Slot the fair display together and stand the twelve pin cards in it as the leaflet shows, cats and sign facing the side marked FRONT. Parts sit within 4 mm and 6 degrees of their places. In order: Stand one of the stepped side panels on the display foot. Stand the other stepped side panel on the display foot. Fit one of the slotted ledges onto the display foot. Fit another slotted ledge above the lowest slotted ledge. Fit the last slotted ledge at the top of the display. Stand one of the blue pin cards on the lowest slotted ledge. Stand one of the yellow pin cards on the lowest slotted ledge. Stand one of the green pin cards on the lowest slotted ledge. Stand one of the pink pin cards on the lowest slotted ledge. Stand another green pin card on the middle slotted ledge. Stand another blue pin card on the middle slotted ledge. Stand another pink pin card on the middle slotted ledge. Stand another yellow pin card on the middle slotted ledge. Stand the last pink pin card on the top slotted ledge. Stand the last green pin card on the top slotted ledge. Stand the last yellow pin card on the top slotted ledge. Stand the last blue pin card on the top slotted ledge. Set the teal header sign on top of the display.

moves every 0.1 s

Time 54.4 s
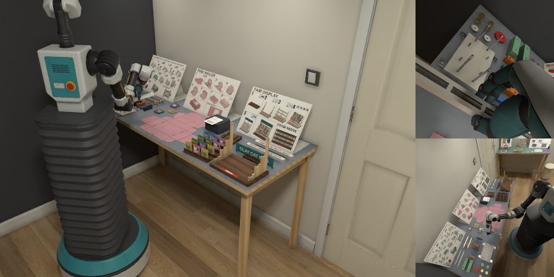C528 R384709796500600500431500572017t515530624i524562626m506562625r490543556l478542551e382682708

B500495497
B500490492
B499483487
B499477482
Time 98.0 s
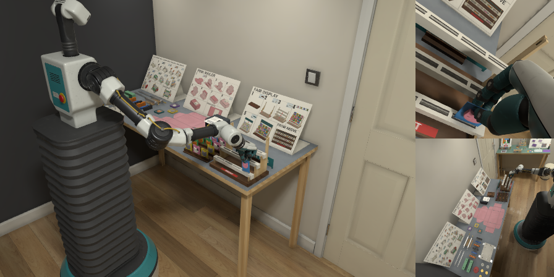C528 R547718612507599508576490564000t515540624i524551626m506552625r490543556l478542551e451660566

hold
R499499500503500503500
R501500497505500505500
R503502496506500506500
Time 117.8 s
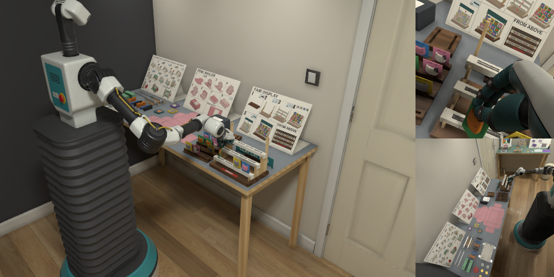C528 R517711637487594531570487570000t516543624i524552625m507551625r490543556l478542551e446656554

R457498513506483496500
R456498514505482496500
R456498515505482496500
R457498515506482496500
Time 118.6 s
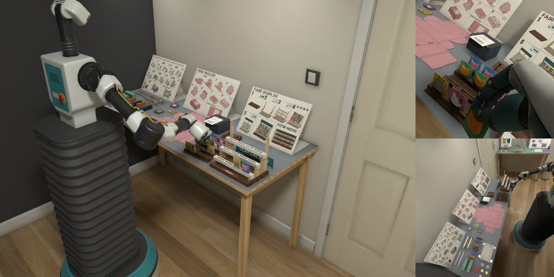C528 R488710646482591536533471590000t516543624i524552625m506551625r490543556l478542551e445647545

R489499504501496500500
hold
R499499502500499500500
hold
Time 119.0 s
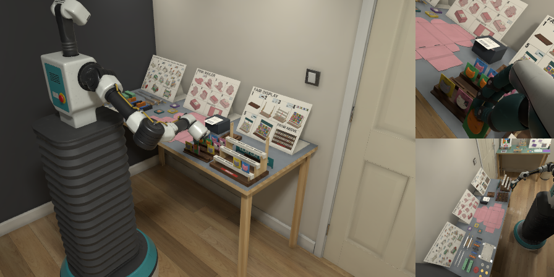C528 R486710646481591537531470590000t516543624i524552625m506551625r490543556l478542551e445647545

R499498502
B500498500
B499491500
B498482500
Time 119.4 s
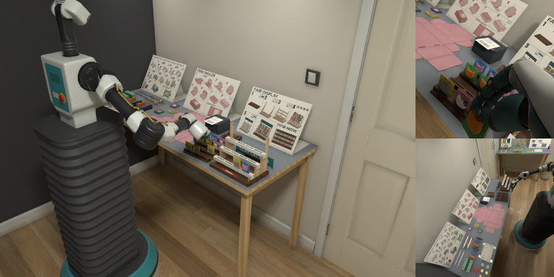C528 R487710646481591536531470590000t516543624i524552625m506551625r490543556l478542551e446647545

B497474500
B497468500
B497462500
B497461500
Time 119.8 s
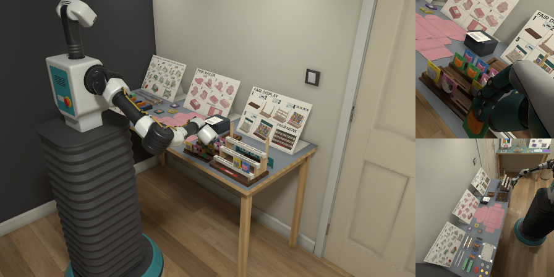C528 R498710634481591537531470590000t516543624i524552625m506551625r490543556l478542551e455647535

B496462501
B496465501
R497498502 B497471500
B498478500
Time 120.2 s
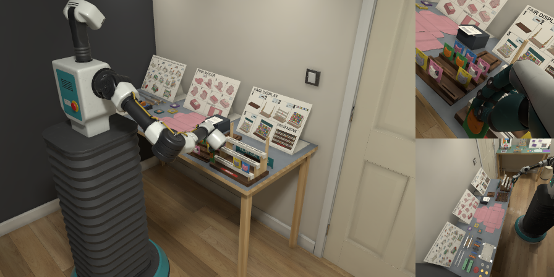C528 R507710624481591537531470590000t516543624i524552625m506551625r490543556l478542551e465647524

B499488500
hold
hold
hold
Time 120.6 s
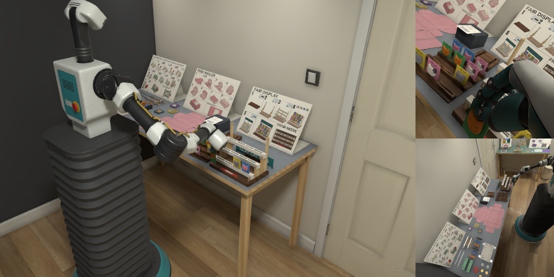C528 R508710624481591536530470590000t516543624i524552625m506551625r490543556l478542551e468647522

hold
hold
hold
hold
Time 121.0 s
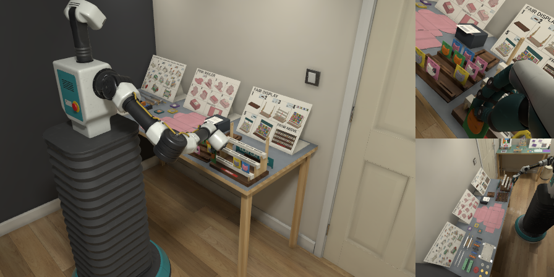C528 R509710623481591537531470590000t516543624i524552625m506551625r490543556l478542551e468647522

hold
hold
R506499504501497499500
R515499506502494499500
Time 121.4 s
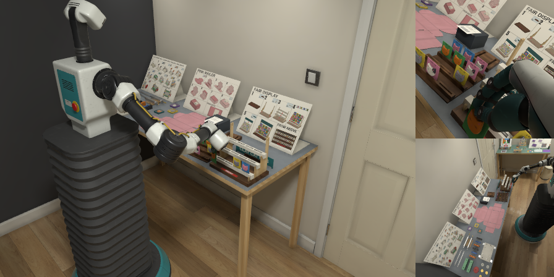C528 R510710624481591537528469591000t516543624i524552625m506551625r490543556l478542551e468648523

R527499511503489498500
R534498514504484497500
R537499517505482497500
R534501516505482497500
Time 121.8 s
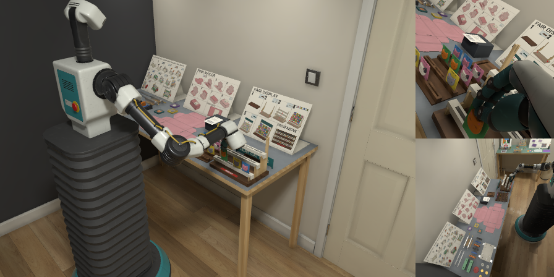C528 R521710628477590538512464593000t516543624i524552625m506551625r490543556l478542551e470662539

R522507512504488498500
R511512506502494499500t497508497m500496498
R503510501
hold
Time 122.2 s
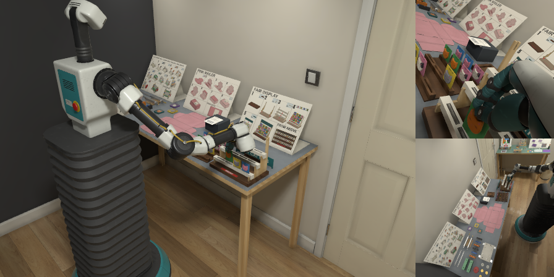C528 R528715631474588538501460592000t516543624i524552625m507551625r490543556l478542551e473667555

R498499499
hold
hold
hold
R499499499499501500500
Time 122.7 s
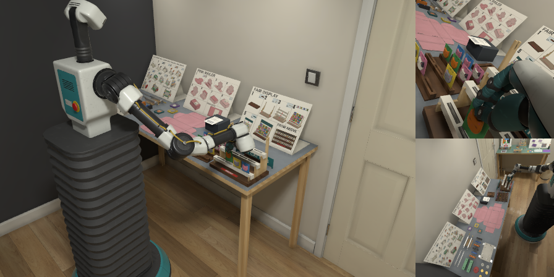C528 R527715631474589538501461592000t516543624i524552625m507551625r490543556l478542551e473667555

R500500498499502501500
R500501498
R499502499
R498502500
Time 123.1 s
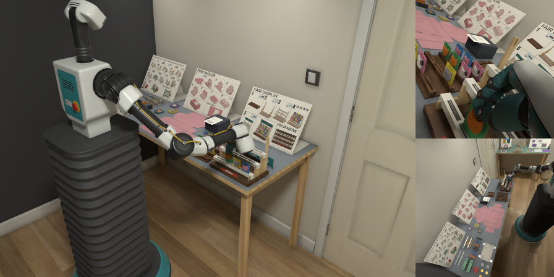C528 R528716630474589538503461592000t516543624i524552625m507551625r490543556l478542551e473667554

R498503501
R498501502
R497499503
R496498502
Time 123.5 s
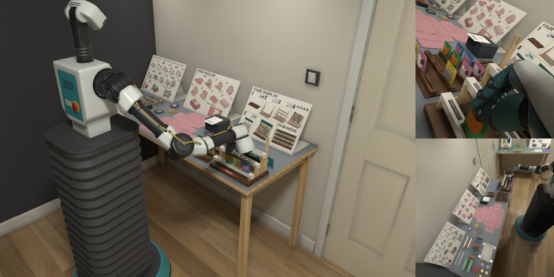C528 R527717631474589538503461592000t516543624i524552625m507551625r490543556l478542551e473668555

hold
R499500499502500502500
R502501497505500505500
R503504496506500506500
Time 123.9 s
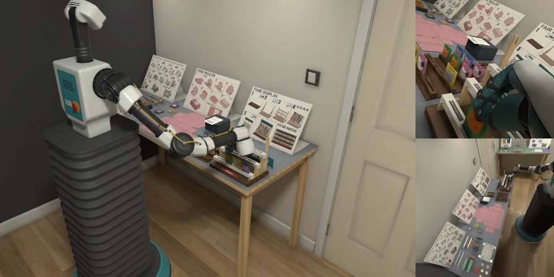C528 R527718630470586541504458591000t516543624i524552625m507551625r490543556l478542551e473667556

R503505496505500505500
R502505498503500503500
R501504498502500502500
hold
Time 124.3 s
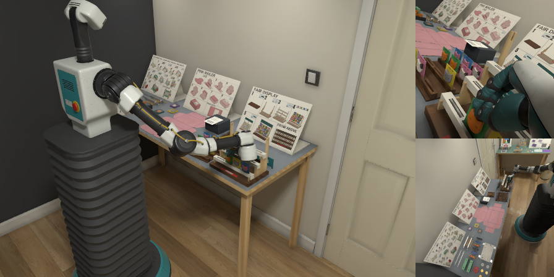C528 R529720630467583545506454589000t516544624i524552625m507551625r490543556l478542551e475667560

hold
hold
R498498500500500500500t498506498i499497499m499496498
Rt499502500i500499500m500499500
Rt500499500i500501500m500501500
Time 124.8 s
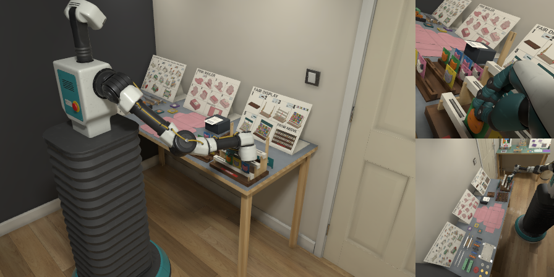C528 R529720629466583545506454589000t516543624i524553625m507552625r490543556l478542551e475667561

Rt500497500i500503500m500503500
Rt499495500i500505500m500505500
Rt499490500i500507500m500510500r500498503l501498503
Ri500507500m500510500r500499503l500499503
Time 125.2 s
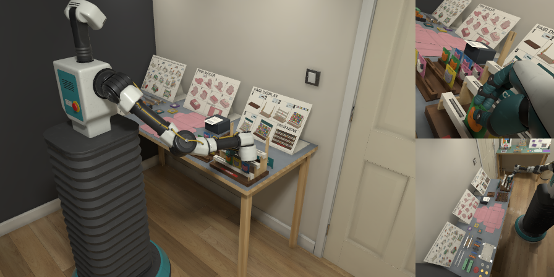C528 R529720629466583545506454589008t515536624i524559625m507560625r490542558l478541553e475667561

Rm500506500r500498506l501498505
Rt500498500i500502500m500501500r500499504l500499503
Rm500498500l500500503
Ri500499500r500500502l500500502
R498494501
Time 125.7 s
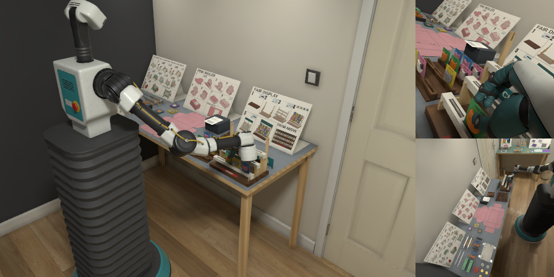C528 R529720630466583545506454589014t515532624i524562625m507562625r490541563l478540558e475667561

R497488502500501500500r500500502
R494484504497504499500r500500502l501500501
R488486508494509499500
R483490513490513499500
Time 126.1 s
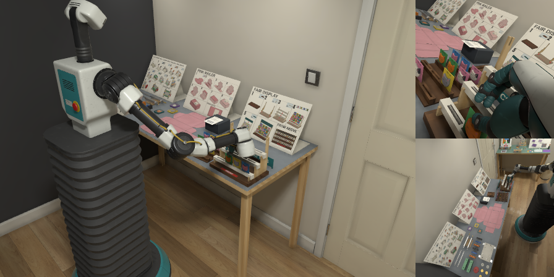C528 R527716631469585544511458590014t515532624i524561625m507561625r490541565l479540559e473667554

R479493517489515499500r500499501l500499501
R478494519489516498500
R477494520489516498500
R478494520489516499500
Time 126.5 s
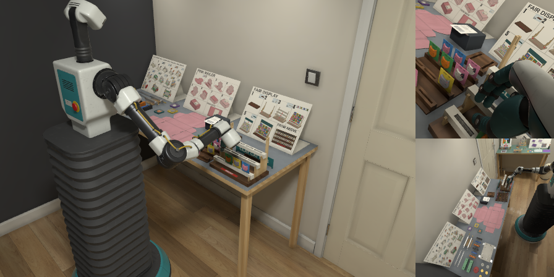C528 R520714637479591535529471591014t515532624i524561625m507561625r490540566l479539560e464672546

R478494520489516499500
R479495520488517498500
R479495520488517498500
R480495519488517498500
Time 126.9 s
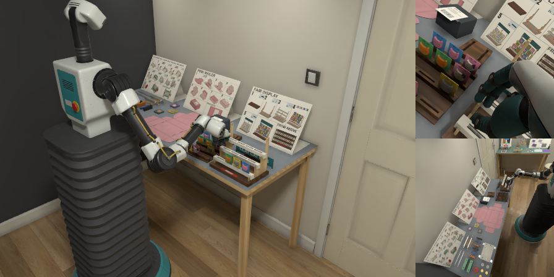C528 R512713644487596525548484586014t515532624i524561625m507561625r490540566l479539560e453683554

R481495518489516498500
R484496515490514499500
R488497512492510499500
R492498507494506499500
